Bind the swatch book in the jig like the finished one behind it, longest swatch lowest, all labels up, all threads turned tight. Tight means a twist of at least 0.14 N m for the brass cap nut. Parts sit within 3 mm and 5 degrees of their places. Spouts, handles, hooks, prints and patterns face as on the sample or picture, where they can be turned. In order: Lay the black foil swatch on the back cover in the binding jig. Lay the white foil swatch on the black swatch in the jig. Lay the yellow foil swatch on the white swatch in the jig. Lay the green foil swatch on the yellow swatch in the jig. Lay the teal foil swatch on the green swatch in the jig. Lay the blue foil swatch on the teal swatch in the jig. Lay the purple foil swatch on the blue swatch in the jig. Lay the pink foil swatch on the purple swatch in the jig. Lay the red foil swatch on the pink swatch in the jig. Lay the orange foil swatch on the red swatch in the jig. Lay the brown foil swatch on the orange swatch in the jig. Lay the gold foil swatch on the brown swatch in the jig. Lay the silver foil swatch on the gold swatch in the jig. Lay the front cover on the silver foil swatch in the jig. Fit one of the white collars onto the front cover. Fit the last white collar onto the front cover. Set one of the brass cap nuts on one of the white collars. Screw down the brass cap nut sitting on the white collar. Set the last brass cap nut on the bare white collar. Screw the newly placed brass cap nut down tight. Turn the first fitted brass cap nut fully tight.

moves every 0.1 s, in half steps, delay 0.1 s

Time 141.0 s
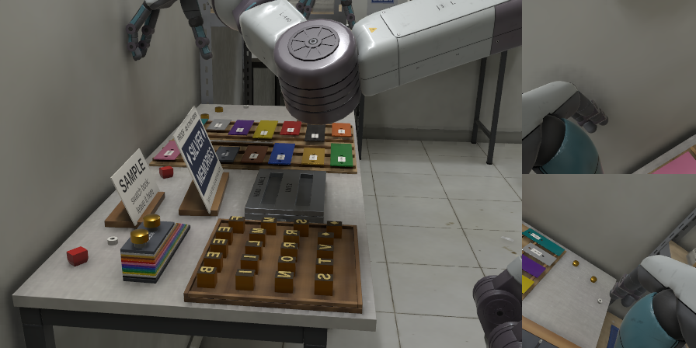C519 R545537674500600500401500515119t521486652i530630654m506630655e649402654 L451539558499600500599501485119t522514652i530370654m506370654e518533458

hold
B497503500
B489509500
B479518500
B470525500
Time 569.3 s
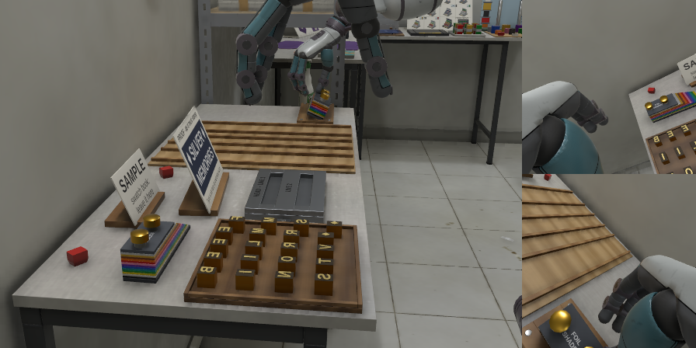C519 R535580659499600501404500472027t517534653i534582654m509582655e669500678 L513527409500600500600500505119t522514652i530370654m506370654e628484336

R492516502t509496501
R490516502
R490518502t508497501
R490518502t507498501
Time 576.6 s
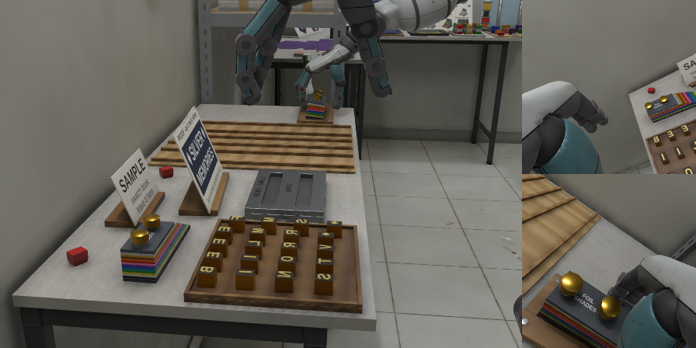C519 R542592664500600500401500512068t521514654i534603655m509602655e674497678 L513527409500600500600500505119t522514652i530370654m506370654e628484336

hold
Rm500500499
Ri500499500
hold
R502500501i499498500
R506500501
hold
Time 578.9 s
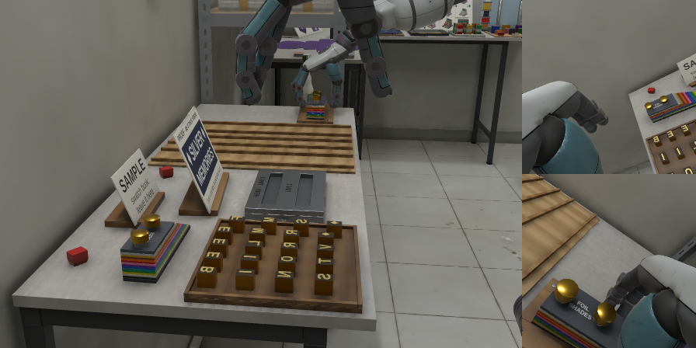C519 R540590664500600500401500512068t521514654i534602655m509602654e673498678 L513527409500600500600500505119t522514652i530370654m506370654e628484336

R501458498t500501500i500498500m500498500
R499458496500496500500t500504500i500495500m500495500
R499462494500490500500t500506500i500493500m500494500
R500470492500484500500t500509500i500492500m500492500
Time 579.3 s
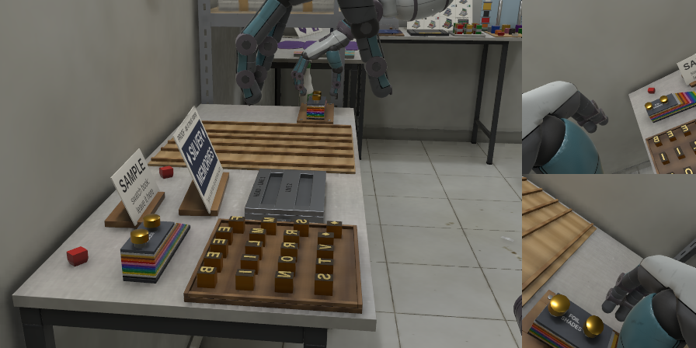C519 R540581664500600500401500510062t521516654i534598655m509599654e675496678 L513527409500600500600500505119t522514652i530370654m506370654e628484336

R499476488500478500500t500510500i500491500m500491500
R497482486500474500500t500511500i500490500m500489500
R497488486500474500500t500510500i500495500m500495500
R497494486500474500500t500504500i499495500m500495500
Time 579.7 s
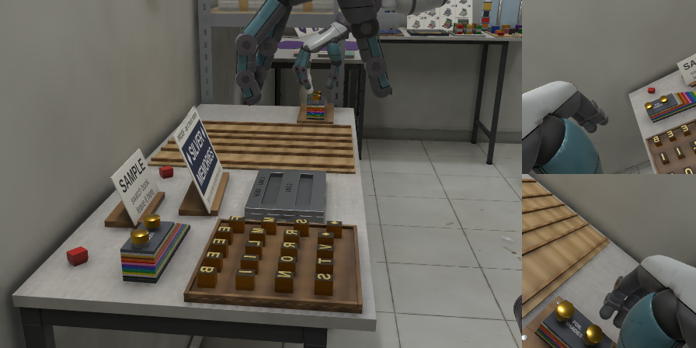C519 R539576661500600500400500493039t521528654i534587655m509587654e675495678 L513527409500600500600500505119t522514652i530370654m506370654e628484336

R497500486500474500500t500500499i499499500m500499500
R498502490500478500500t500505498i499496499m500496499
R499504494500484500500t500502500i500499500m500499500
R499504496500490500500t500505500i500498500m500498500
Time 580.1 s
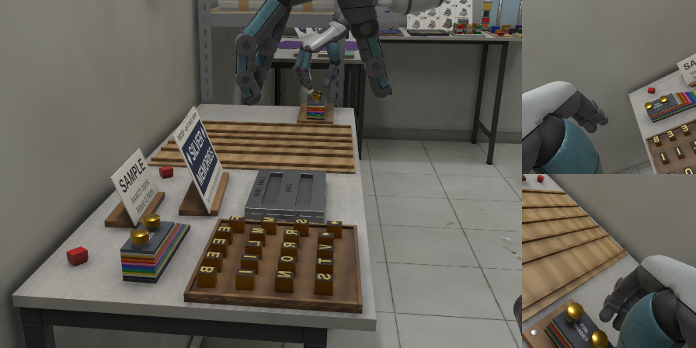C519 R539576659500600500403500476031t522532653i533584654m509584654e674496678 L513527409500600500600500505119t522514652i530370654m506370654e628484336

R499504496500494500500t501509498i500495499m499496499
Rt500499500i501500500m500501500
hold
Ri500503501
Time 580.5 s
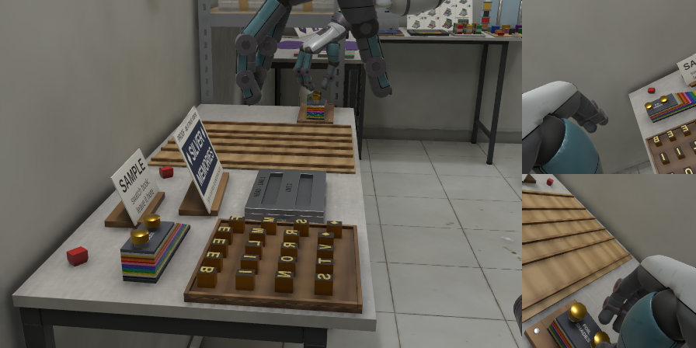C519 R539577658500600500404500472025t522536652i534581654m509582654e673497678 L513527409500600500600500505119t522514652i530370654m506370654e628484336

hold
R502502500
R502506500m500499500
R502510500
R500512500
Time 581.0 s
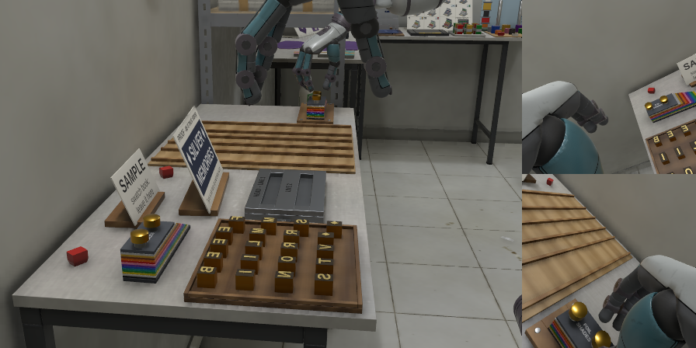C519 R539577658500600500404500473031t521533653i533584655m509584654e673497678 L513527409500600500600500505119t522514652i530370654m506370654e628484336

R500512500t500501500i500499500
R500512500
R500510500i500499500m500499500
R500510500t500502500i500498500
